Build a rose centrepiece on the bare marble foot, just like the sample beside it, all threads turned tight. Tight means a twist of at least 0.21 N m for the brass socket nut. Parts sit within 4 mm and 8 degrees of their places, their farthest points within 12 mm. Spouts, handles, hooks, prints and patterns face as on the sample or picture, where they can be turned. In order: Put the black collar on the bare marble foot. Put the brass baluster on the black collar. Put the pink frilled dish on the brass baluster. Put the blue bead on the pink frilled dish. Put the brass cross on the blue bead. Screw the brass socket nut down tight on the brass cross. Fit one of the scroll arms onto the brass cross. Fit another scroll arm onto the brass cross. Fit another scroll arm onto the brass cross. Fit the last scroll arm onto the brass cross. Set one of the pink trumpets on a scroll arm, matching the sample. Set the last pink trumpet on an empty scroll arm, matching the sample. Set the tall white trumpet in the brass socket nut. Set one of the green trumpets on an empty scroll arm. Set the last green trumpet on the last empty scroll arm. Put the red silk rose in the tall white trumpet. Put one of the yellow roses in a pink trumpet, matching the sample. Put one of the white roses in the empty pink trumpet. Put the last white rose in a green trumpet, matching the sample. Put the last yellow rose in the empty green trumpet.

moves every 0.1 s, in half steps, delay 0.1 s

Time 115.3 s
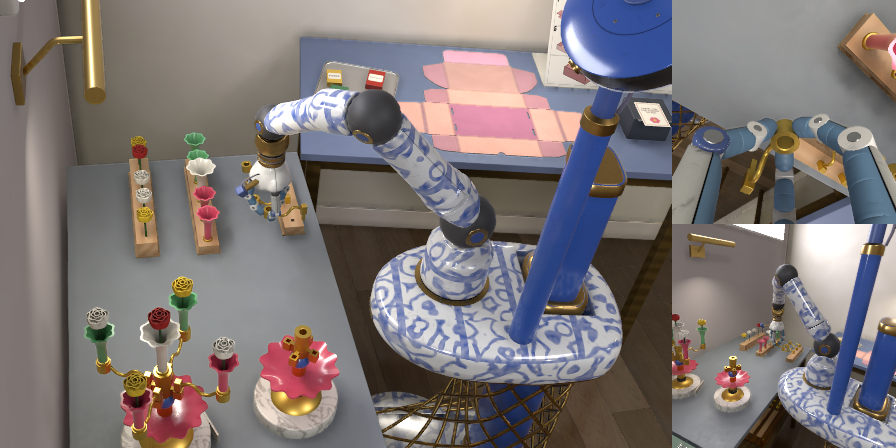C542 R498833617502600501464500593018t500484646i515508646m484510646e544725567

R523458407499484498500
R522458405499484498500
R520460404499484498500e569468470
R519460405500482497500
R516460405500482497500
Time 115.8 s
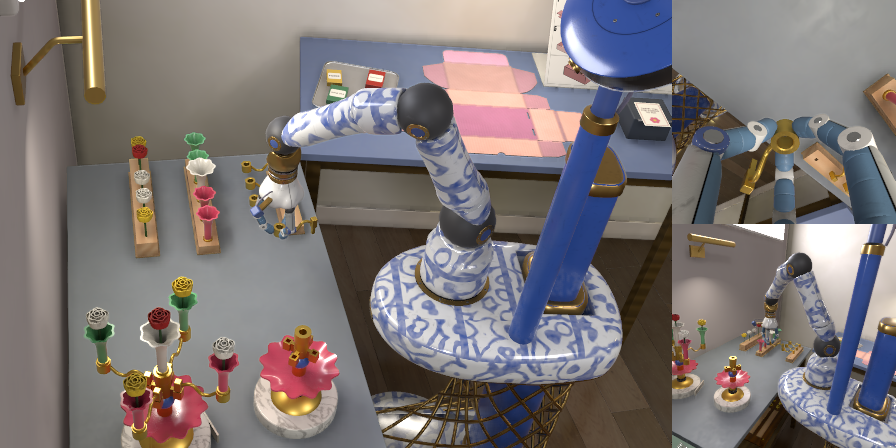C542 R504822591502600501449500586018t500484646i515508646m484510646e564715559

R513460405499484498500
R510460404499484498500
R510460404500484500500
R508460404500484500500i479489487
R506460405499484498500
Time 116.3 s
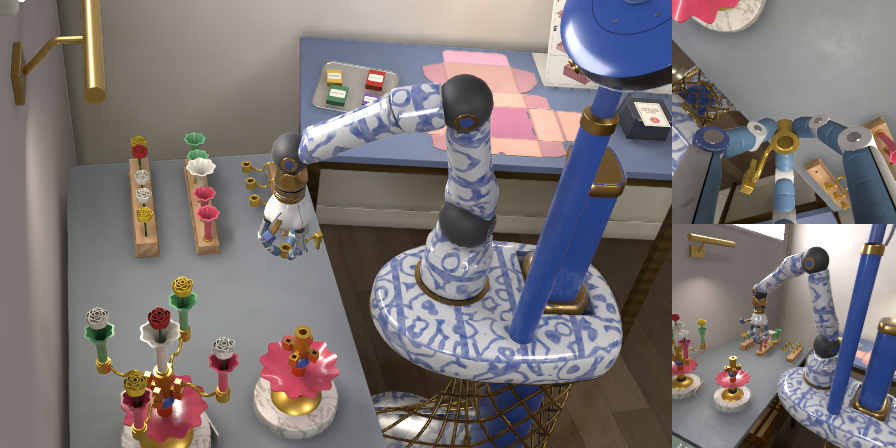C542 R507811565502600502436499577018t500484646i515508646m484510646e578711561

R502460404499484498500
R499460403499484498500
R498462405497484500500
R496462403497482500500e503508466
R495462405500482500500
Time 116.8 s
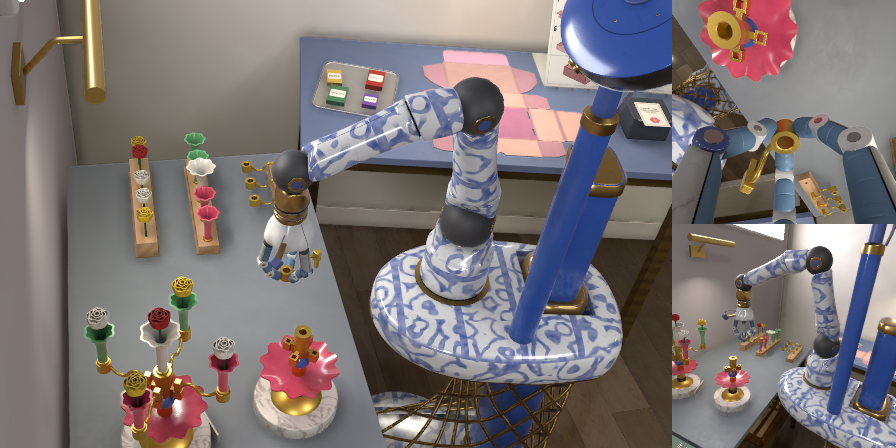C542 R507800538502600502425500566018t500485646i515509646m484510646e580711556

R494464403500484500500
R492468404499484498500
R492472407497484500500
R493482414498486501500
R493492421500488500500
